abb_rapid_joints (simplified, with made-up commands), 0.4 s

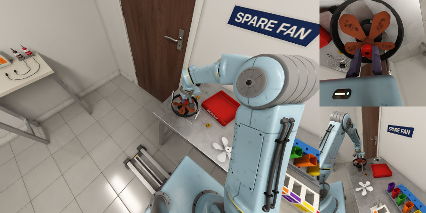R joints -40 37 14 99 -26 54 -17, 395 401 108, -1 -1 -100, -89 46 0, 25. Torso joints 485. Camera -8 232 660, 42 38 -83, 67 -74 0
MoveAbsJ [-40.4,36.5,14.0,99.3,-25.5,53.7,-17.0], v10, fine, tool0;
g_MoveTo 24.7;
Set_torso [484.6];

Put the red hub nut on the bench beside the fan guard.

MoveAbsJ [-30.0,37.5,27.7,101.1,-36.8,54.7,-63.9], v150, fine, tool0;
g_MoveTo 0.0;
